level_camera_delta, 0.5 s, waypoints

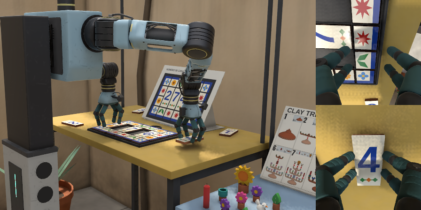R 126 404 1476, 0 100 1, 66 0 -75, 45, tips 19 -30 131, 19 31 131, -19 31 131, -19 -30 131. L -206 386 1650, 1 100 0, -72 1 -70, 62, tips 19 39 131, 19 -39 131, -19 -39 131, -19 39 131. Base. Camera 442, 0 19 98, 100 -1 0

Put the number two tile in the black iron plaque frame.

R347481627499497500486t500509498i500484496m500484496r500515496 L362501645500492500501t500500500i500499500r500499500 B500500500
